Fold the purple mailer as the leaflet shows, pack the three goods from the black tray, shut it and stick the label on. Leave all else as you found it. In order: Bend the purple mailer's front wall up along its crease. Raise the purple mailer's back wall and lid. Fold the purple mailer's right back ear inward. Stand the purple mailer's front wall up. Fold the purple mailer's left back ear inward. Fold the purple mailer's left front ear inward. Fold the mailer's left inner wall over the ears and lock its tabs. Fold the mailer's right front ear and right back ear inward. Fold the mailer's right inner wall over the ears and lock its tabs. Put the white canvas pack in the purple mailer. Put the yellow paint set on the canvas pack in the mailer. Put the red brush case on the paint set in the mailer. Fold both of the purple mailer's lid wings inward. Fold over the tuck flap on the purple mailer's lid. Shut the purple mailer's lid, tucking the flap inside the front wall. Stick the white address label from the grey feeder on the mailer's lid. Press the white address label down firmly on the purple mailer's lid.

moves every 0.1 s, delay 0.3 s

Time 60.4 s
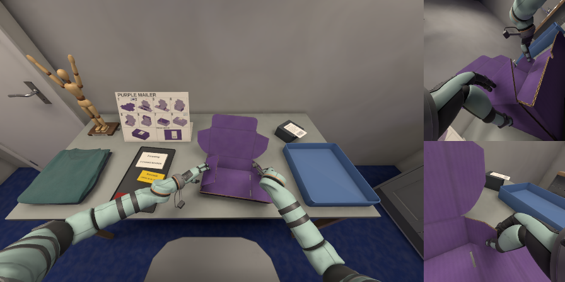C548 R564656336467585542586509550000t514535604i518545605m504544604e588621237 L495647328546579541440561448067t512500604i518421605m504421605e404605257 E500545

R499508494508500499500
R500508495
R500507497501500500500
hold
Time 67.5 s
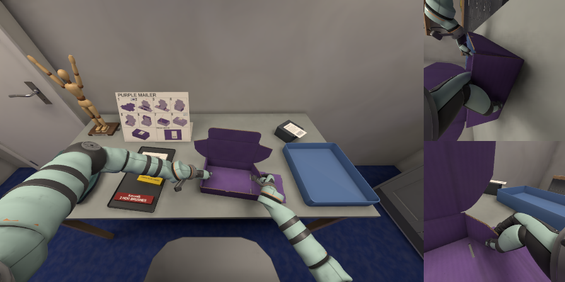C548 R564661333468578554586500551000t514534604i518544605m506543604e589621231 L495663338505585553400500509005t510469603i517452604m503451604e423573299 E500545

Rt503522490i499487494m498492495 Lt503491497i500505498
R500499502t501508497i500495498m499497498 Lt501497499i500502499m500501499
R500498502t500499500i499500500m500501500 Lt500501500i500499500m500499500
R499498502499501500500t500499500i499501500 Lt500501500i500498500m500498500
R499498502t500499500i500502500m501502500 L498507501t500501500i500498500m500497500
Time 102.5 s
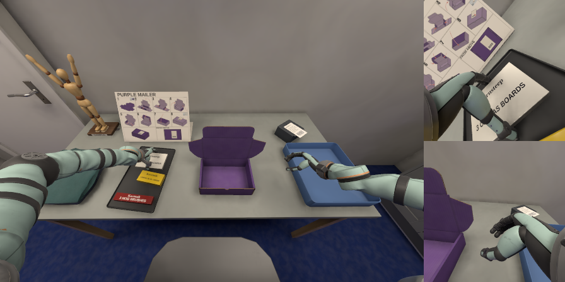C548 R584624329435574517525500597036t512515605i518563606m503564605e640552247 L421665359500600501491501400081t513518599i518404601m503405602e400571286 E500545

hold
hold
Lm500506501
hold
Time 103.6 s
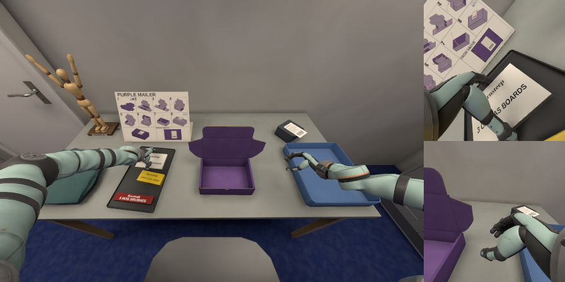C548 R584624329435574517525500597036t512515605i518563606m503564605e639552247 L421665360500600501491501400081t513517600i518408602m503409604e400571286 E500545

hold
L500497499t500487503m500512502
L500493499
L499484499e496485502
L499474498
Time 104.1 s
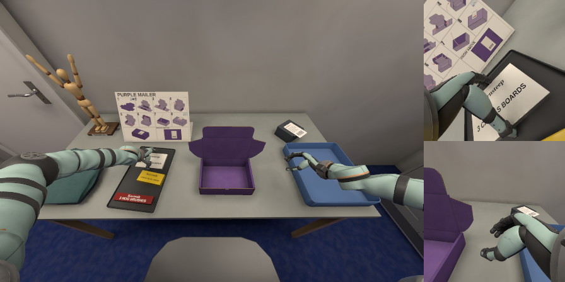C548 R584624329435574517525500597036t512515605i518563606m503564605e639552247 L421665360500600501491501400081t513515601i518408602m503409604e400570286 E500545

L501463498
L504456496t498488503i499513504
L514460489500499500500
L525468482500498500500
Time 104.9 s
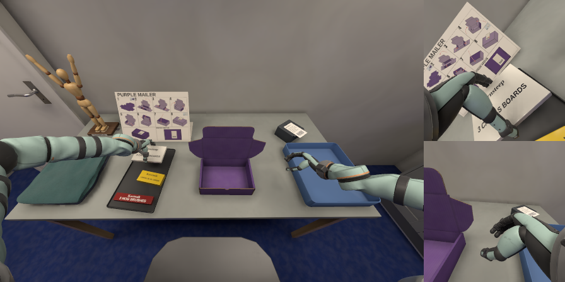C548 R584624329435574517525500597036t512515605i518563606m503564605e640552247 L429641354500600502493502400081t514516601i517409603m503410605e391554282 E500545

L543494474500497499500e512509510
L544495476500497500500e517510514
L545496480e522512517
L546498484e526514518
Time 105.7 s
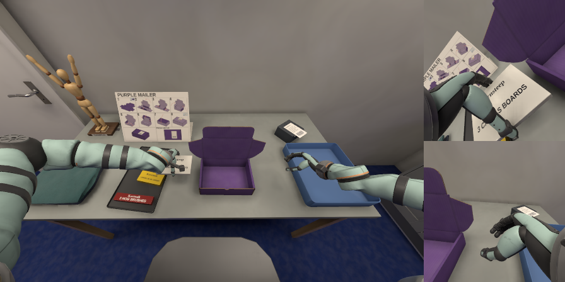C548 R584624329435574517525500597036t512515605i518563606m503564605e639552247 L468637335500600501500501400081t512516601i518410603m503410605e405562292 E500545

L549501496e543513513
L549501498499500499500e544512511
L548500499e545510508
L548500499t498489503i500512503e546509505
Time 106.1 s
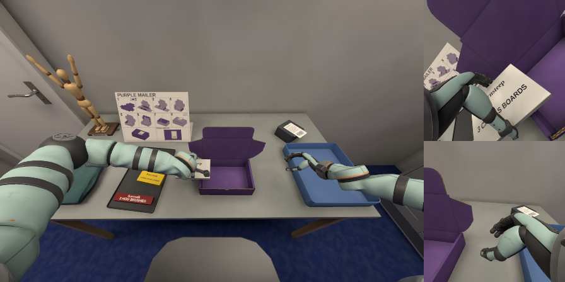C548 R584624329435574517525500597036t512515605i518563606m503564605e639552247 L493639332500600501500501400081t512516601i518409603m503410605e423568300 E500545

L548500500e547508501
L544501500e544507498
L526499499e527503498
L507498499
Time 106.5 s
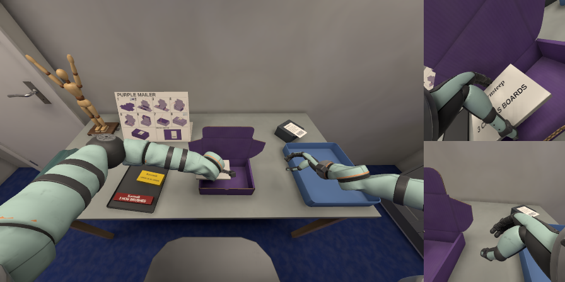C548 R584624329435574517525500597036t512515605i518563606m503564605e639552247 L515640332500600500500500400081t512516601i518410603m503410605e444572302 E500545

hold
hold
hold
Lt500489503i499512503
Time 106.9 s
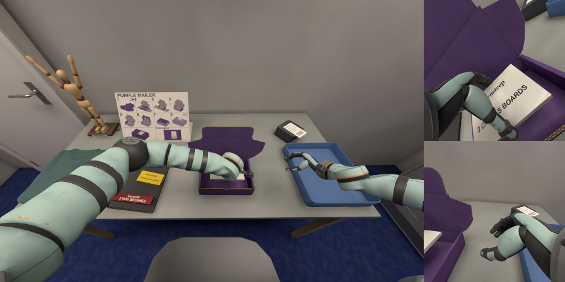C548 R584624329435574517525500597036t512515605i518563606m503564605e639552247 L522640332500600500500500400081t512517601i518410603m503410605e450573302 E500545

hold
hold
hold
hold
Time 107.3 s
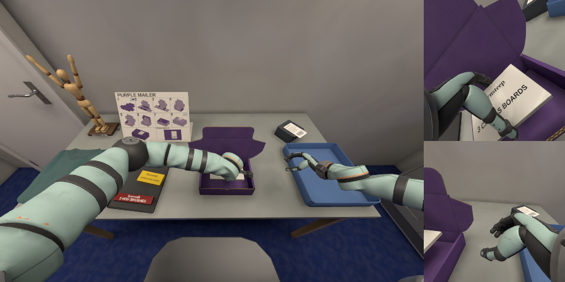C548 R584624329435574517525500597036t512515605i518563606m503564605e639552247 L522640332500600500500500400081t513517601i518410603m503410605e450573302 E500545

L498512499
L499526498
L499531498501500500500
L499530499
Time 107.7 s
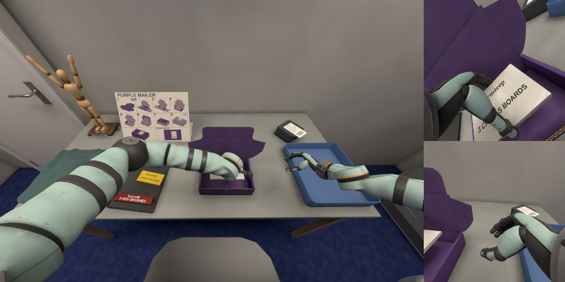C548 R584624329435574517525500597036t512515605i518563606m503564605e639552247 L522643332500600500500500400081t513517601i517410603m503410605e450575301 E500545

L499528499e510513493
L499525498
L499517499500500500500
L499511499
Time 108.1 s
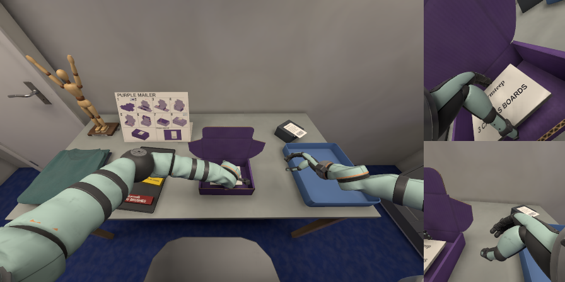C548 R584624329435574517525500597036t512515605i518563606m503564605e639552247 L522657332500600501500501400081t513517601i517410603m503410605e454582297 E500545

L499508499
L499507499t498492502i500509502m501508501
L499504499t499497501i500503501m500503501
Lt500501500i500499500m500499500
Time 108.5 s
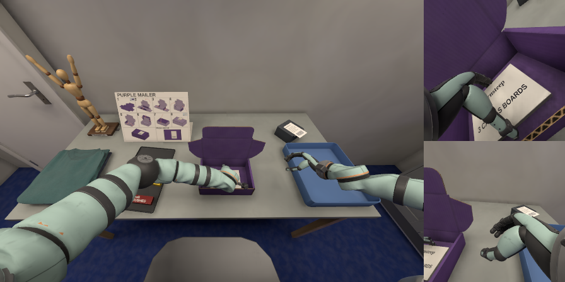C548 R584624329435574517525500597036t512515605i518563606m503564605e639552247 L522664332500600501500501400081t513517601i517410603m503410605e456585295 E500545

Lt500501499i500499499m500499499
Lt500502499i500499499m500499499
Lt500503498i500499499m500498499
Lt500504497i500495497m500493496
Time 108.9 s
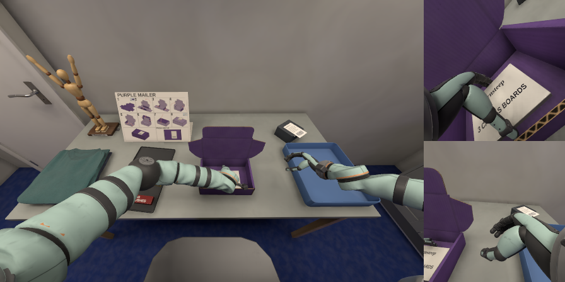C548 R584624330435574517525500597036t512515605i518563606m503564605e639552248 L522665332500600501500501400081t513518600i518407602m503408605e457586295 E500545

Lt501505496i500491495m500491494
Lt500502498i500493496m500492494
Li500497498m500496497
Lt499499500
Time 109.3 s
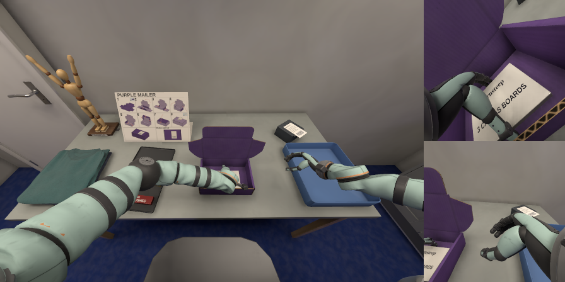C548 R584624329435574517525500597036t512515605i518563606m503564605e639552247 L522665332500600501500501400081t513523597i518403599m503402601e456586295 E500545

Lt499499500
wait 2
L499482499
L499466499e491483511
L499461499e491480512
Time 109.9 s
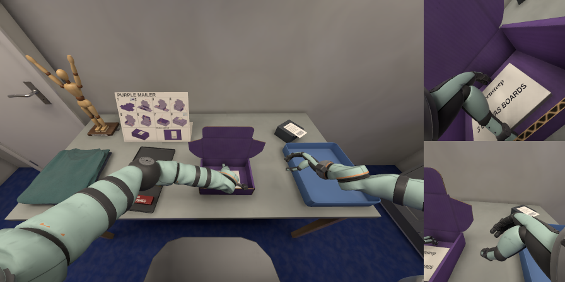C548 R584624329435574517525500597036t512515605i518563606m503564605e639552247 L522665332500600501500501400081t513522596i518400597m503398598e456586295 E500545

L498461499t500498502i500502502m500502502e491481511
L490461499t500492505i500508505m500508505e484480511
L479464499t500488507i500512507m500512507e475480510
L464477498i500512506m500512505e465483506
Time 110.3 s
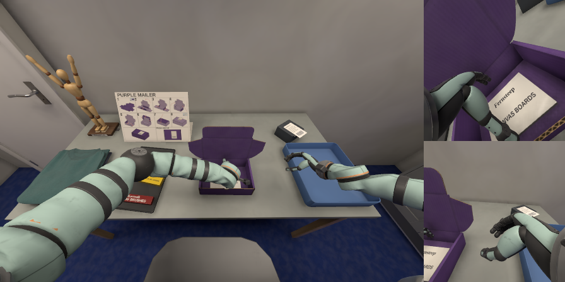C548 R584624329435574517525500597036t512515605i518563606m503564605e639552247 L521649332500600501500501400081t512522597i518400598m503399598e452578300 E500545

L453491498t500493503i500507503m500505503
L448497498t500495502m500504501
L448499498t500494502i500503501m500501501
L449499498t500499500i500501500m500502500
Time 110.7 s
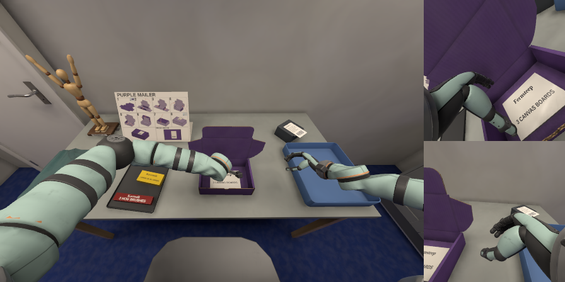C548 R584624329435574517525500597036t512515605i518563606m503564605e639552247 L507639332500600501500501400081t512511603i518412605m503411605e436571302 E500545

L449500498t501500500e457488488
L449501499500502500500t500501500i500499500m500501500e458485485
L449502499500504500500e458486481
L448504499500505501500e460486478
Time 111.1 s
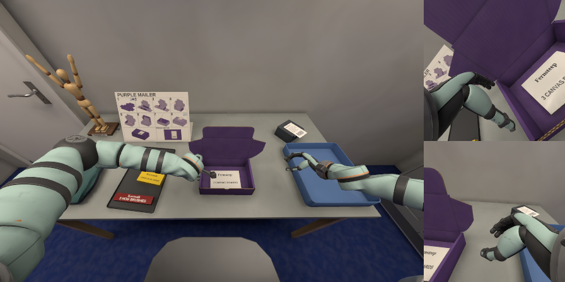C548 R584624329435574517525500597036t512515605i518563606m503564605e639552247 L482639331500600501500501400081t513508604i518414605m503413605e415567297 E500545

L449505499500505501500e463487476
L449504499500505500500e467485475
L449505498500505500500
L450504499500504500500
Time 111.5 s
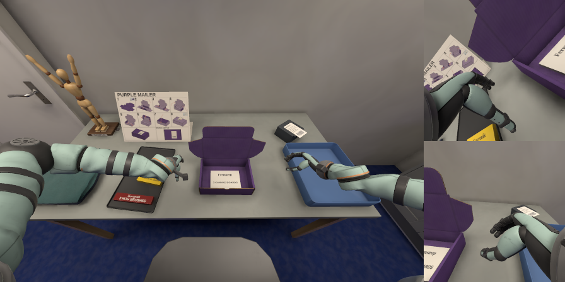C548 R584624329435574517525500597036t512515605i518563606m503564605e639552247 L459642330500600501492501400081t513508604i518413605m503413605e398561287 E500545

L449504499500504500500
L449504500500505500500
L453504499500504500500
L472502499500502500500e493491491
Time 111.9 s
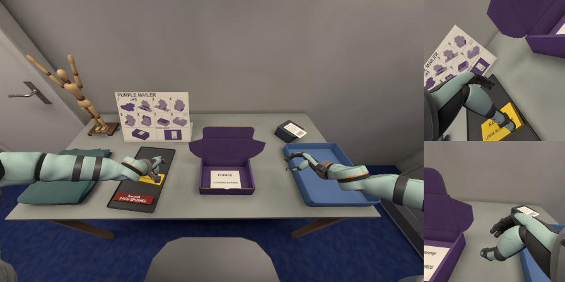C548 R584624330435574517525500597036t512515605i518563606m503564605e639552247 L439644330500600501486501401081t513508604i518413605m503413605e385555275 E500545

L491500499
hold
hold
hold
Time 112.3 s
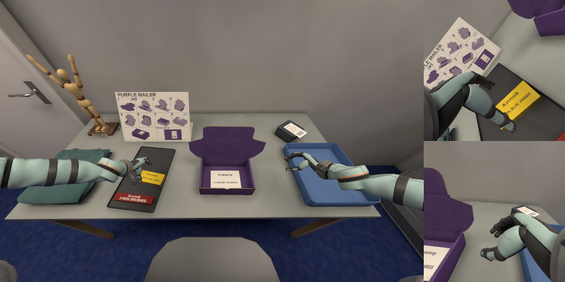C548 R584624330435574517525500597036t512515605i518563606m503564605e640552247 L427645330500600501482501402081t513508604i518413605m503413605e382551270 E500545

hold
hold
L501499499
hold
hold
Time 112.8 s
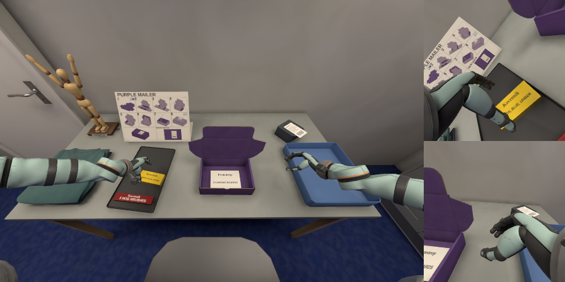C548 R584624329435574517525500597036t512515605i518563606m503564605e640552247 L427645330500600501482501402081t513508604i518413605m503413605e382551269 E500545

hold
L502517502500502500500t500499500i500502500
L505535505500503500500t500495501i500503501m500502500
L504533504t500499500i500501500
L502524501500501500500t500498501i500502501m500501500
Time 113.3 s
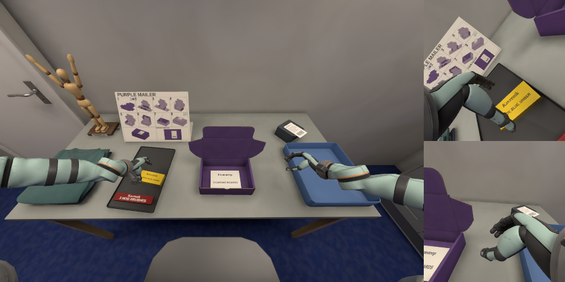C548 R584624329435574517525500597036t512515605i518563606m503564605e640552247 L427646330500600501482501402081t513508604i518413605m503413605e383554271 E500545

L501519499t500492502i500507501m500503500
L500516499t500499500i500499499m500500499
L500508499t500496501i500499500m500502500
Lt500504499i500496499
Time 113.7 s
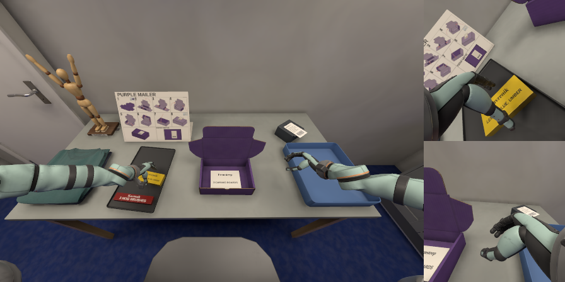C548 R584624329435574517525500597036t512515605i518563606m503564605e640552247 L429661331500600500479500402074t513503605i517419607m503415605e386564272 E500545

Lm500501500
Lt500502499m500503500
Lt500498499i500499499m500505500
Lm500505500
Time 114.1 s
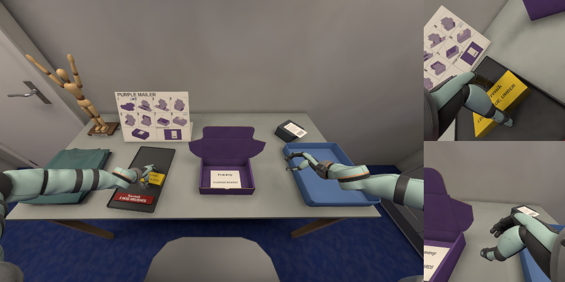C548 R584624329435574517525500597036t512515605i518563606m503564605e640552247 L429664332500600501479501402073t513502605i517417606m503417605e387567273 E500545

Lt500497499m500505500
Lt500496500m500505500
Lt500495500m500505500
Lt500494500i500492498m500505500
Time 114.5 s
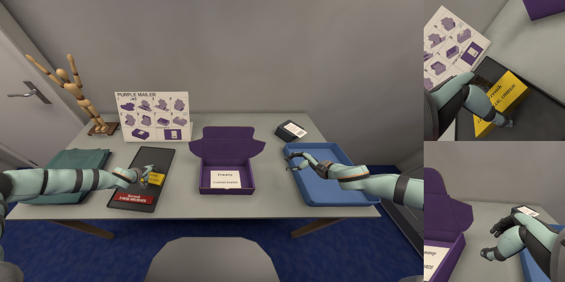C548 R584624329435574517525500597036t512515605i518563606m503564605e640552247 L429664332500600501479501402068t513501605i517420607m503421605e387567273 E500545

Lt500495500m500505500
Lt500495500m500501500
Lt500497500i500499500m500501500
Lt500491500i500505502m500503500
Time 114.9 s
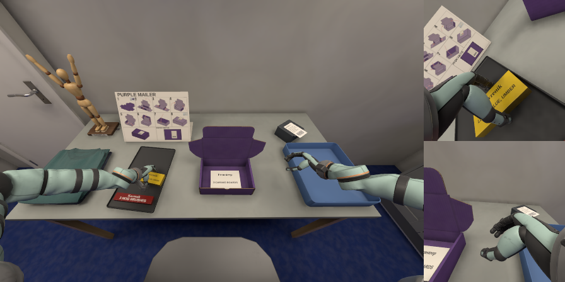C548 R584624329435574517525500597036t512515605i518563606m503564605e640552247 L429664332500600501479501402061t513496604i517417606m503427605e387567273 E500545

Lt501485499i500510502m500506499
Lt501484499i500510502m500507499
Lt500485499i500507501m500509499
Lt500484499i500504501m500509499
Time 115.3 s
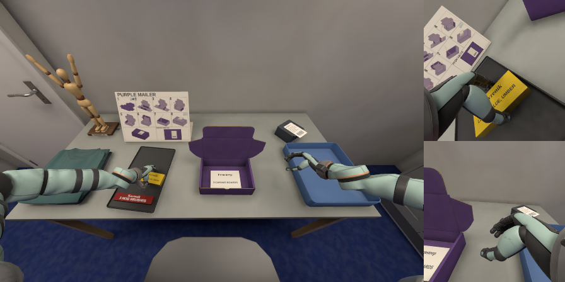C548 R584624329435574517525500597036t512515605i518563606m503564605e640552247 L429664332500600501479501402059t513493604i517417606m503426605e387567273 E500545

Li500503500
L499499499i500502500
hold
L500495499
L500490499
L499481500
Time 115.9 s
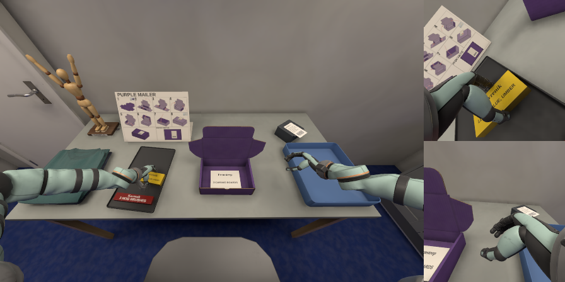C548 R584624329435574517525500597036t512515605i518563606m503564605e640552247 L429663332500600501479501402055t513493605i517422607m503427605e386567273 E500545

L500472499
L503462499e496468503
L509456499500499500500e498466504
L525465499500497500500
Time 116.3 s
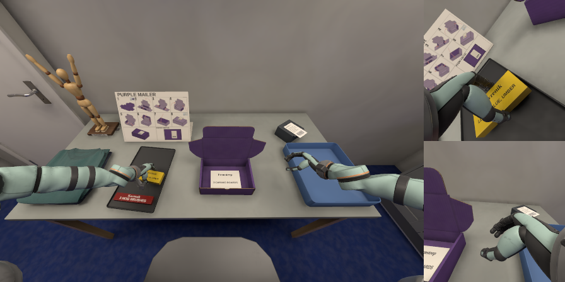C548 R584624329435574517525500597036t512515605i518563606m503564605e640552247 L429654331500600501479501402055t513493605i517422607m503427605e385561272 E500545

L541478498500495500500
L549487498499495500500
L552492499499495500500e525513527
L553494498500494500500e530514529
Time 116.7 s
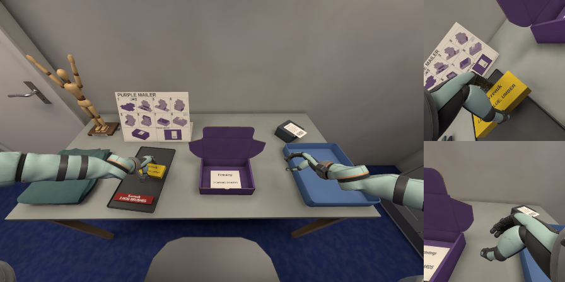C548 R584624330435574517525500597036t512515605i518563606m503564605e640552247 L439642332500600501483501401055t513493605i517422607m503427605e386553276 E500545

L552494498501494500500e533515528
L551494498501495500500e536515526
L551494497500495500500e539514524
L552494498500495499500e543514522
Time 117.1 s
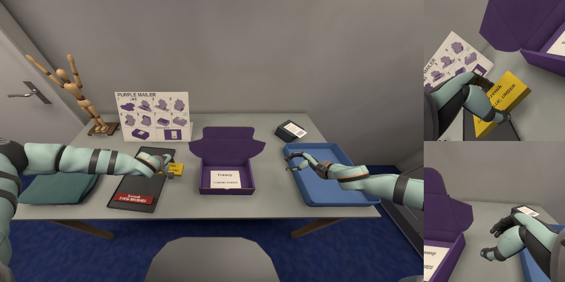C548 R584624329435574517525500597036t512515605i518563606m503564605e639552247 L462640331500600501492501400055t513493605i517422607m503427605e398559288 E500545

L551497498500496499500e545513519
L551498499e546512516
L551499500e547512512
L550501500e548511509
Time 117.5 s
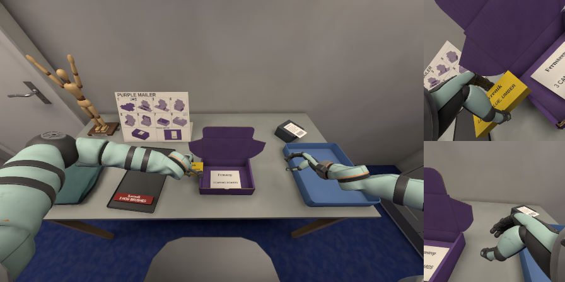C548 R584624329435574517525500597036t512515605i518563606m503564605e639552247 L486639331500600500499500400055t513493605i517422607m503427605e417565298 E500545

L551500499
L551500500
L546500500
L527499499
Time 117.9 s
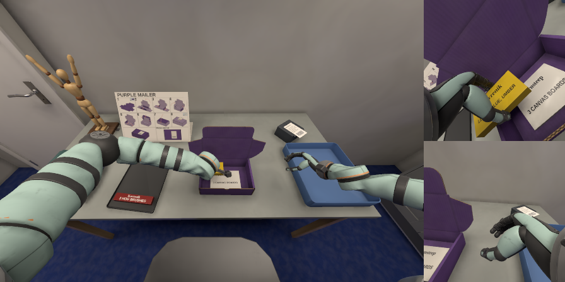C548 R584624329435574517525500597036t512515605i518563606m503564605e639552247 L509639332500600500500500400055t513493605i517422607m503427605e438570303 E500545

L508498499
hold
hold
hold
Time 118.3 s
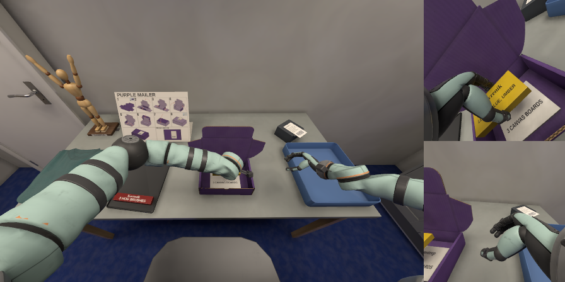C548 R584624329435574517525500597036t512515605i518563606m503564605e639552247 L522640332500600500500500400055t513493605i517423607m503427605e450572302 E500545

hold
hold
L498498499
Lt499483498i500501500m501508499
